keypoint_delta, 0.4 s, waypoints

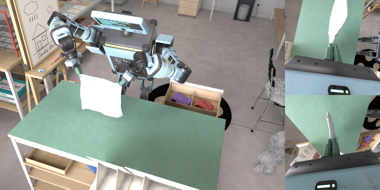R -330 898 1289, 30 95 -9, 31 -1 95, 3. L -88 893 1212, -50 85 16, 32 1 95, 3. Base. Camera 2019, 2 63 78, 100 -4 0

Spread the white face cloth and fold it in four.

R507502535502499505499499496 L512501534501502494504502502
